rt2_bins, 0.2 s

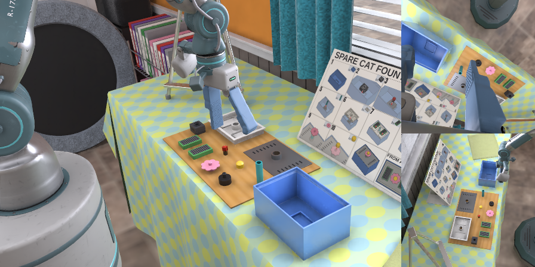R 469 -59 252, 0 -1 -100, -23 97 0, 90. Camera 42 -838 726, 38 79 -49, 86 -49 -13

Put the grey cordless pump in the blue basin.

0 137 161 114 128 127 156 0
